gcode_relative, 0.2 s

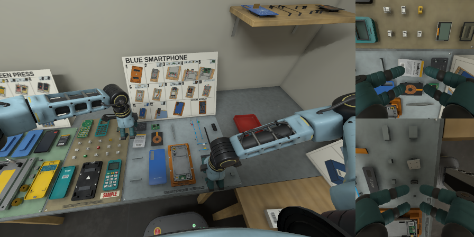R 283 -165 21, 0 0 -100, -100 2 0, 15, tips 19 -16 109, 19 15 109, -19 16 109, -19 -16 109. L 512 156 74, 0 0 -100, 100 -1 0, 31, tips 19 23 109, 19 -24 109, -19 -24 109, -19 24 109. Base. Head -8 50. Camera 130 -10 601, 64 -8 -77, -13 -99 0

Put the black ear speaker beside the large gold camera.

T1 G91 G1 X-0.6 Y0.0 Z-9.1 A0.0 B-0.3 C0.4 S15.5
T2 G91 G1 X0.0 Y0.0 Z0.0 A0.0 B0.0 C0.0 S30.6
